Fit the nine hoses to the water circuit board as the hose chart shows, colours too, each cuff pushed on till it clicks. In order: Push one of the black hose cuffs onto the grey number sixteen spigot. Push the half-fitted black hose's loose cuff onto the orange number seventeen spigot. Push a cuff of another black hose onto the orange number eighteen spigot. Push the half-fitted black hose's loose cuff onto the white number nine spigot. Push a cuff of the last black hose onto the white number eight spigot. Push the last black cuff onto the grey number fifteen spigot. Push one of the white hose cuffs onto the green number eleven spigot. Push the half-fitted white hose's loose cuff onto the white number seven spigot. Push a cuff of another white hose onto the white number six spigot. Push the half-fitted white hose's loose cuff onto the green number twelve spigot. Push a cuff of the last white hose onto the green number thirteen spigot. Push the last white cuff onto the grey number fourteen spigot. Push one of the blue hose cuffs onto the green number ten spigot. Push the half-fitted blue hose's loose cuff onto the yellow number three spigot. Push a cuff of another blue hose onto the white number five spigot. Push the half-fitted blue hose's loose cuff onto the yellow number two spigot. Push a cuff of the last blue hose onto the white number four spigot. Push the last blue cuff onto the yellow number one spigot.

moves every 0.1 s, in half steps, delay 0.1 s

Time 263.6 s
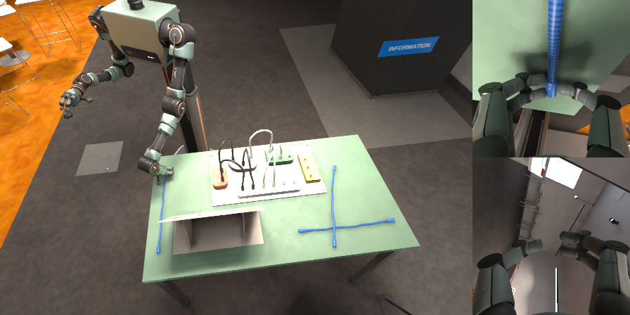C552 R296692474502501400540408500023t500480629i512519631m488520631e320716604 L389796458507591540401512490013t500517630i512486630m488487631e416707499

Lt500490495i500505498m500507496
Lt500484491i500509495m500512493
Li500510495m500513493
L501492501t500485491i500511495m500514493
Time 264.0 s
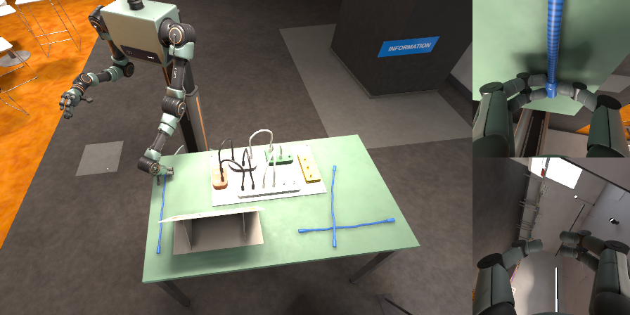C552 R296692474502501400540408500023t500480629i512519631m488520631e320716604 L389796458507591540401512490010t500515629i512487629m488487630e416707499

L500480500
L500464497t500486491i500510495m500513493
L501452496t500489494i500508497m500511495
L501452496
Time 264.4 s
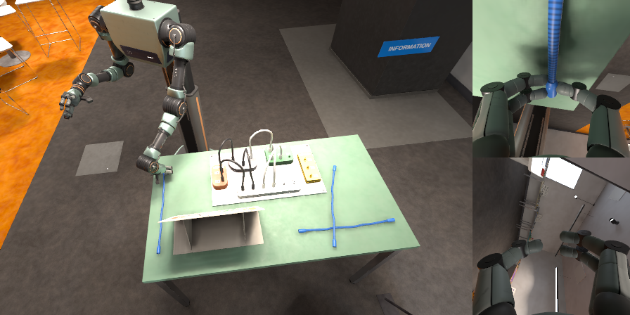C552 R296692474502501400540408500023t500480629i512519631m488520631e320716604 L389792458507591540401512490010t500515629i512488630m488488631e417708500

L501460496i500508496
L500474497t500488493m500511494
hold
hold
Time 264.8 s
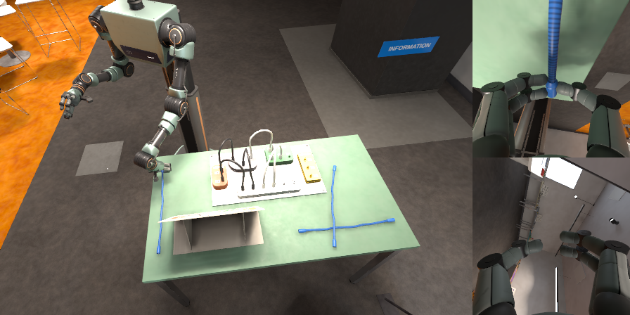C552 R296692474502501400540408500023t500480629i512519631m488520631e320716604 L389785457507591540401512490010t500515630i512488630m488488631e418709502

hold
L503488497496500507500
L507476493491502513500
L511466488485502519500
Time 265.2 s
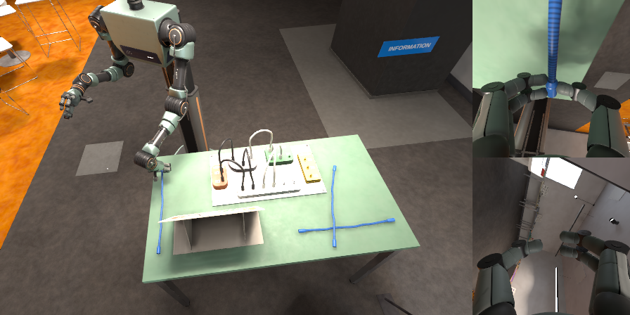C552 R296692474502501400540408500023t500480629i512519631m488520631e320716604 L389784456504592539401508490010t500515630i512488630m488488631e419709503

L512458487481504523500
L516448482478506526500
L518440478477510528500t500487492i500509495m500512493
L523434472476514529500
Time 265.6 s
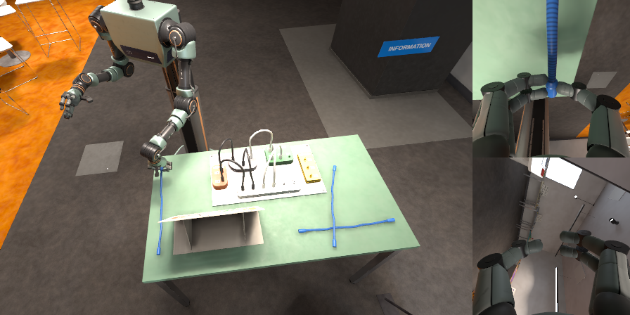C552 R296692474502501400540408500023t500480629i512519631m488520631e320716604 L391774452489596525401491494010t500515630i512488630m488488631e428714509

L526430472476518526500t500486492i500510495m500513493
L533422468475522521500t500484490i500511494m500515492
L540414463474526517500i500512493m500515491
L546410459474528511500
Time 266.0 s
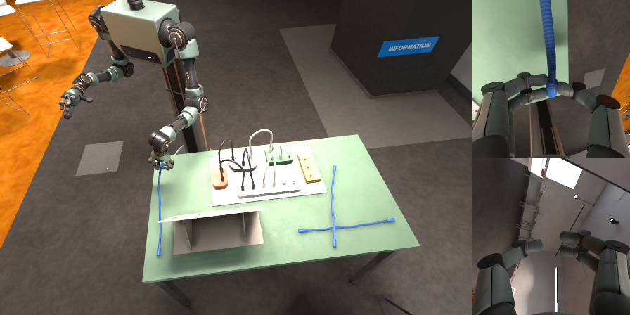C552 R296692474502501400540408500023t500480629i512519631m488520631e320716604 L396760445475596511404474511010t500515630i512488630m488488632e442714511

L552408458475528507500t500487492i500510495m500513493
L556410457478530504500t500488493i500509496m500512494
L558416458480534504500
L557426462483536504500
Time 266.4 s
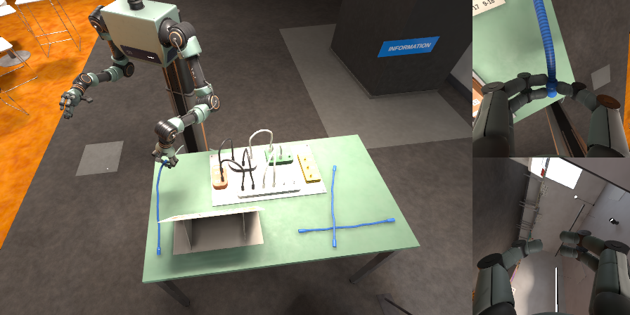C552 R296692474502501400540408500023t500480629i512519631m488520631e320716604 L407741436472596500410474535010t500515630i512488630m488488632e458709504

L554432465485536505500
L554438468487538505500
L553444470489538506500
L551446471490540505500
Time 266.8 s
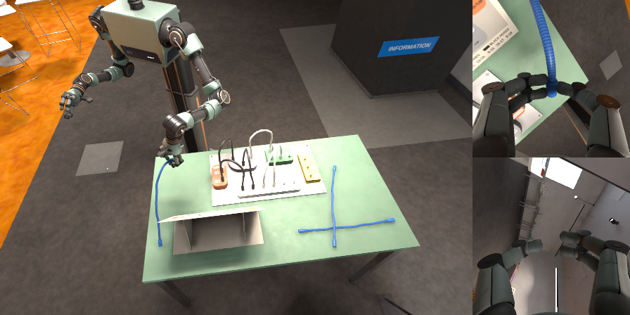C552 R296692474502501400540408500023t500480629i512519631m488520631e320716604 L418728428469595498424476560010t500515630i512488631m488488632e472698496

L550450473489540503500
L550450473489540503500
L551452471490538502500
L554452471489538500500
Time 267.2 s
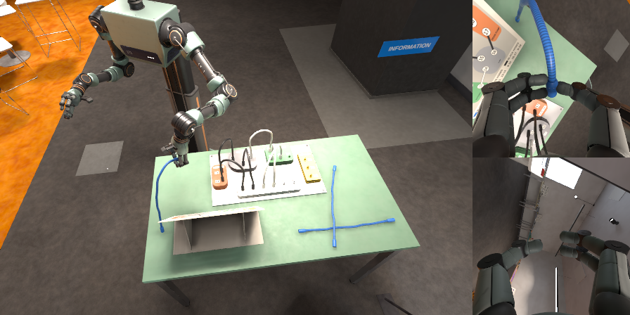C552 R296692474502501400540408500023t500480629i512519631m488520631e320716604 L428718422466594500444479580010t500515630i512488631m488488632e481687491

L550456475489536500500
L544462478490532502500
L535468483493528502500
L524478489496520502500
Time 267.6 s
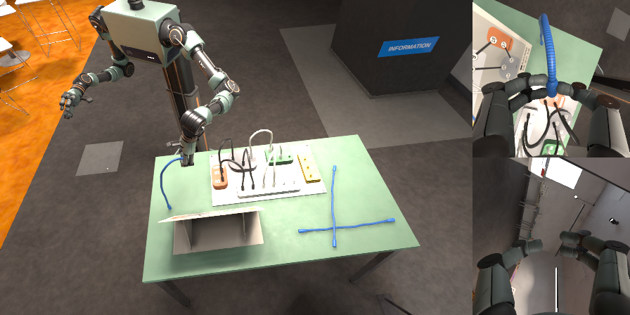C552 R296692474502501400540408500023t500480629i512519631m488520631e320716604 L438710416465594502465485593010t500515630i512488631m488488632e484680487

L515484495497514500500
L508490500
hold
L500498503500500500500
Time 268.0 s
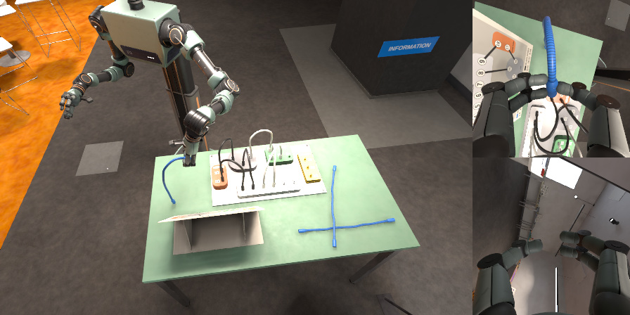C552 R296692474502501400540408500023t500480629i512519631m488520631e320716604 L441708414465594504474486595010t500515630i512488631m488488632e484678485

hold
hold
hold
hold
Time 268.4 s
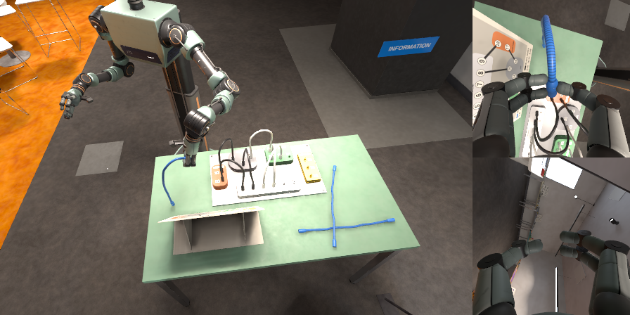C552 R296692474502501400540408500023t500480629i512519631m488520631e320716604 L441708414465594504474486595010t500515630i512488631m488488632e484678485

L496496504
hold
hold
hold
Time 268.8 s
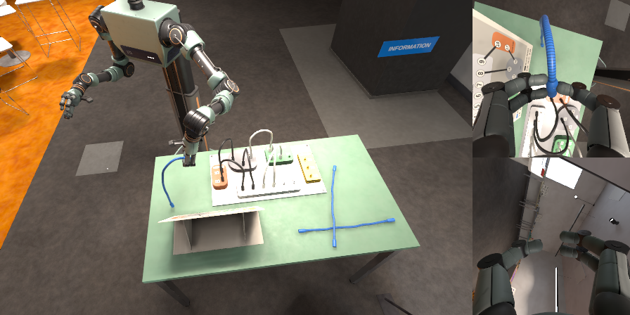C552 R296692474502501400540408500023t500480629i512519631m488520631e320716604 L441708415465594504474486595010t500515630i512488631m488488632e483678485

hold
hold
hold
hold
